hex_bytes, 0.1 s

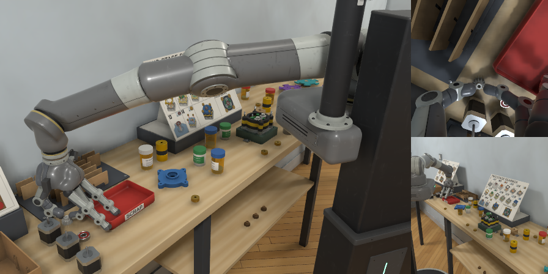R -360 628 793, 0 100 0, 99 0 -15, 14, tips 0 -19 158, 30 125 157, 0 18 160, -30 124 157. Base. Camera 647, 1 44 90, 100 -1 0

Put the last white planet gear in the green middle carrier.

800800800800800800F898008217FF8008008008007DF801800800800800800800
